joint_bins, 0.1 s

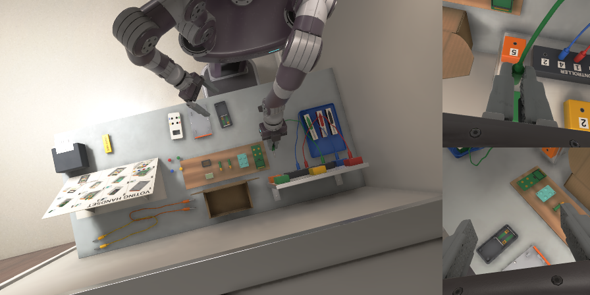R joints 58 7 56 129 -95 -49 148, 264 -196 288, 53 57 -63, 82 -52 23, 94. L joints -32 38 28 103 43 -26 -13, 473 8 211, 55 0 -83, 0 100 0, 12. Torso joints 928. Base. Camera 531 -228 1396, -8 3 -100, 23 97 1

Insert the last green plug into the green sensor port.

129 128 128 128 127 128 128 255 129 129 127 126 128 129 127 0 128 128 128 128
